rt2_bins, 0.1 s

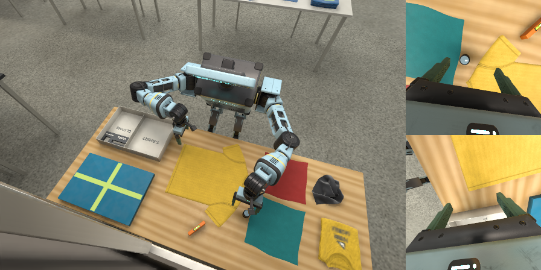R 437 -165 155, 0 1 -100, 100 -1 0, 102. L 717 262 132, 24 0 -97, -6 -100 -1, 102. Base. Camera 991 163 1136, -51 -19 -84, -32 95 -2

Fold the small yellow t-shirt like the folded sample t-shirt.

0 128 128 124 128 128 128 32 115 124 125 129 129 116 32 128 128 128
